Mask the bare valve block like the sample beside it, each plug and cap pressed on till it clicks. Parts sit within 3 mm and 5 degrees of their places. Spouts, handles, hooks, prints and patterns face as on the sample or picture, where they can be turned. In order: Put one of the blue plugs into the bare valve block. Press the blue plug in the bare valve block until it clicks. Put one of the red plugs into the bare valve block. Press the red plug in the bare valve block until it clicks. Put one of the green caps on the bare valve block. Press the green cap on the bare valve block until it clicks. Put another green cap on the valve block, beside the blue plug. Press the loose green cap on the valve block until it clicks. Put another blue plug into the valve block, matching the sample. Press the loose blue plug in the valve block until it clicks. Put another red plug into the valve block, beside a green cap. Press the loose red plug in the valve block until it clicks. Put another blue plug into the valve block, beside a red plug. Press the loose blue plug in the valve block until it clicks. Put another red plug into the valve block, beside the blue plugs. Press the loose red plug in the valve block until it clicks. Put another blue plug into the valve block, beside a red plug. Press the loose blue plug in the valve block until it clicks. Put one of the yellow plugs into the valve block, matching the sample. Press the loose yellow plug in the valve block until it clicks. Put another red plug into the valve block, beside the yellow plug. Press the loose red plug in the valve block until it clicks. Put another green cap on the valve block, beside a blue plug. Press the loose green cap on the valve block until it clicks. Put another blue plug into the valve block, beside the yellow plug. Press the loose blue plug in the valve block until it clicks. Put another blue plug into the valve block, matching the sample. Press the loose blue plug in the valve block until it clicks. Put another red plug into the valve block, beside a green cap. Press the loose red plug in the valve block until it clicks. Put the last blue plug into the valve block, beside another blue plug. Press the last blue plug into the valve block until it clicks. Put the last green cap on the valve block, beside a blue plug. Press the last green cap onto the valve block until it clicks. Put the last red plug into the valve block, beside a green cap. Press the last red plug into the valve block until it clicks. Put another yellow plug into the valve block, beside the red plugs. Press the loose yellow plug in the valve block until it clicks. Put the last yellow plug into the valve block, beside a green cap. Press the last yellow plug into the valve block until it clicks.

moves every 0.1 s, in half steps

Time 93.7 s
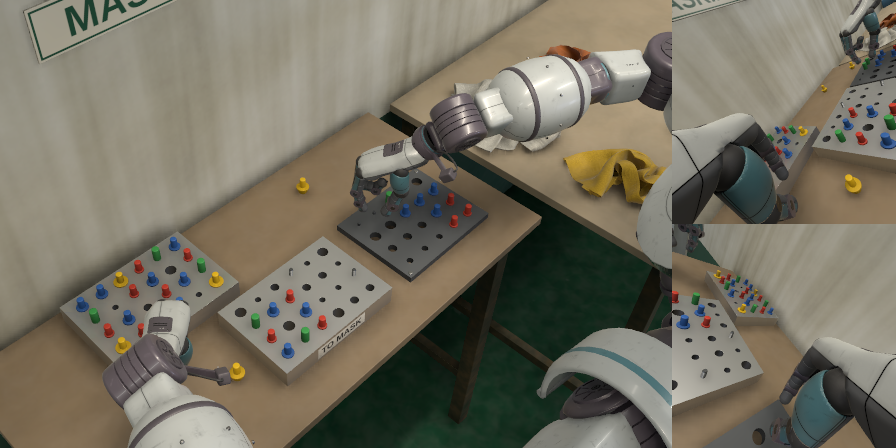C546 R520776531491600502402490518011t521536654i523580655m509554592e659723567 L438770437497597524514524404010t521464653i523420655m509446593e503718305

R572516576499500496500e587512510
R563532566e576520507
R549544551499500496500e557520504
R532552533
R516556514
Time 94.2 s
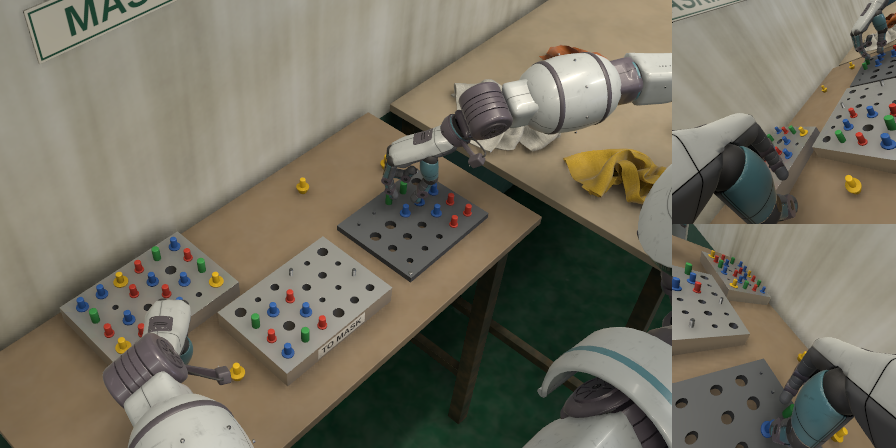C546 R535784546493600501402493518011t521536654i523580655m509554592e676727569 L438770437496597524514524404010t521464653i523420655m509446593e503718305

R503548503
R499536498
R500522500
R500510500
hold
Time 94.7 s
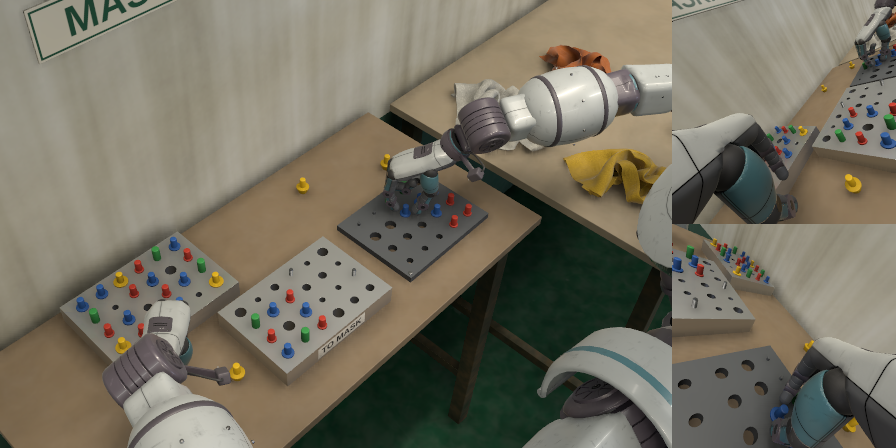C546 R535792546493600501402493518011t521536654i523580655m509554592e676732569 L438770437497597524514524404010t521464653i523420655m509446593e503718305

hold
hold
Rt500505500i500496500
Rt500506500i501495500
Rt500506500i501494500
Rt500506500i501494500
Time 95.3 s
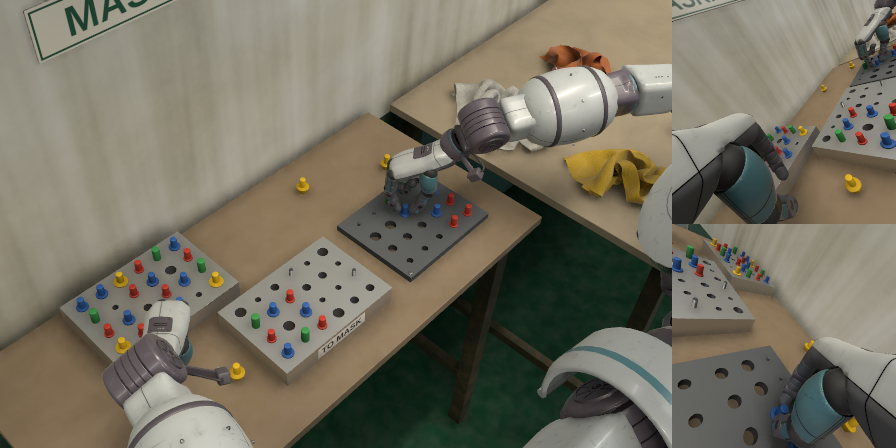C546 R535792546493600501402493518003t522541654i524575655m509554592e676732569 L438770437497597524514524404010t521464653i523420655m509446593e503718305

Rt500506500i501495500
Rt500501500i501494500
Rt500504499i500497499
Rt500505498i500495498m500500496
Rt500507498
